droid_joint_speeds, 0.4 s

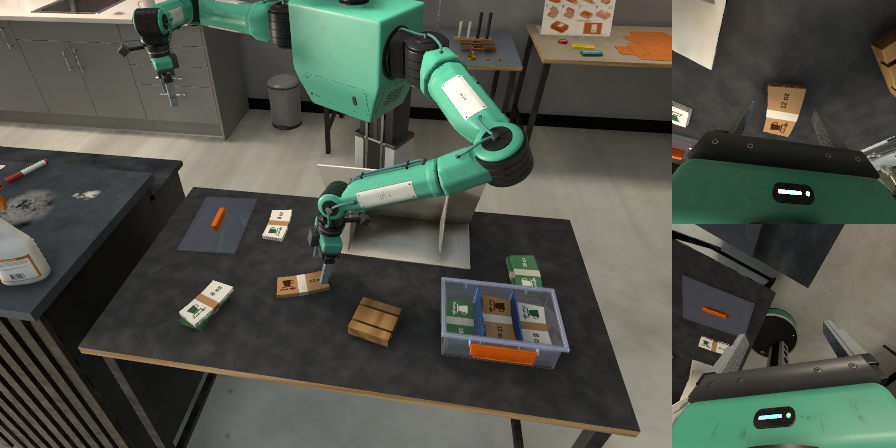R joints 92 84 -81 125 -84 99 -115, 423 -420 323, 0 -1 -100, -39 -92 1, 110. L joints 81 56 -113 117 63 -55 32, 497 242 61, 17 -14 -98, 62 79 0, 86. Torso joints 787. Base. Camera 1097 824 893, -58 -51 -64, -64 77 -2

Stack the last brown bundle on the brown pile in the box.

[0.00, 0.00, 0.00, 0.00, 0.00, 0.00, 0.00, 0.00, 0.00, 0.01, 0.00, 0.00, 0.00, 0.01, -0.01, 0.21, 0.000, 0.000, 0.000, 0.000]
